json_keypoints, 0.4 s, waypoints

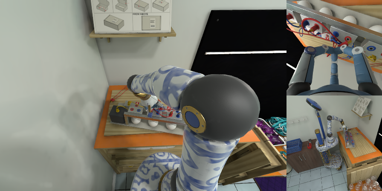R 436 55 1077, 24 -41 -88, 54 81 -23, 0, tips 0 -7 135, 5 4 134, -7 5 135. Base. Head -3 46. Camera 20 147 1597, 70 -4 -72, -5 -100 0
{"arm": {"points": [407.3, 103.9, 1183.0, 430.4, 47.0, 1079.4, 441.3, 63.2, 1074.9], "thumb": [0.0, -6.5, 134.9], "index": [4.9, 3.8, 134.2], "middle": [-7.3, 4.6, 135.0]}, "base": [0.0, 0.0, 0.000], "head": [-0.052, 0.800]}

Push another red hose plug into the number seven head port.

{"arm": {"points": [413.3, 100.2, 1167.0, 435.4, 43.4, 1063.2, 446.3, 59.6, 1058.6], "thumb": [0.0, 0.5, 129.8], "index": [-1.4, -1.3, 129.0], "middle": [0.7, -0.4, 128.9]}, "base": [0.0, 0.1, 0.000], "head": [-0.052, 0.801]}
